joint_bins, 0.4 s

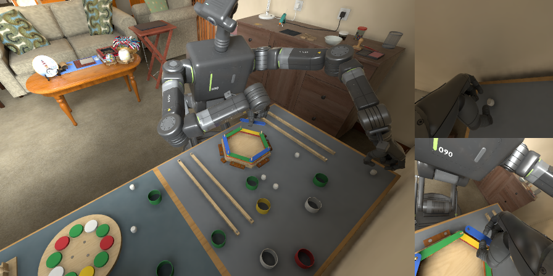R joints 95 16 -66 101 113 -90 -51, 376 39 79, 0 0 -100, -76 65 0, 5, tips 18 32 107, 18 59 108, 7 45 64, -10 42 58, -22 42 52. L joints 122 37 -119 65 73 -71 84, 715 379 35, 0 0 -100, -64 -77 0, 17, tips 17 -25 107, 17 -69 108, 7 -43 74, -10 -40 66, -21 -39 60. Torso joints 118. Base. Camera 940 -333 637, -68 20 -70, 31 95 -3

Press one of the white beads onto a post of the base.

127 129 127 128 127 128 127 0 127 128 127 128 128 128 128 128 128 128 128 128 128 128 128 127 128 128 128 127 129 129 45 128 128 128 128 128 128 128 128 128 128 128 128 128 128 128 128 128 128 128
